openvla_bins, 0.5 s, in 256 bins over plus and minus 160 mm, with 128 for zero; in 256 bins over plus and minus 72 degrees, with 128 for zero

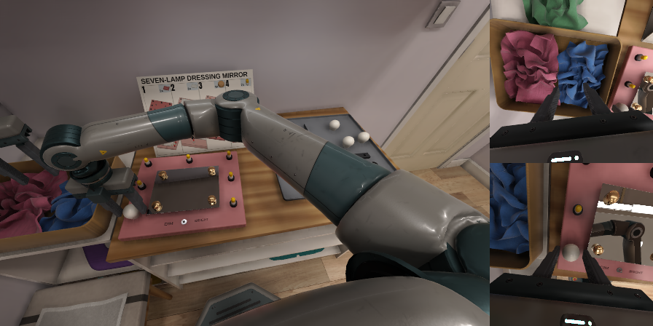R -337 140 556, 0 65 76, 99 -10 9, 58. L -569 33 519, 0 65 76, 90 -33 29, 60. Base. Head -19 49. Camera 573, 0 -65 -76

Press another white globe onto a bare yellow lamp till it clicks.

137 110 111 128 128 128 116 128 128 128 128 128 128 119 128 128 128 128 128
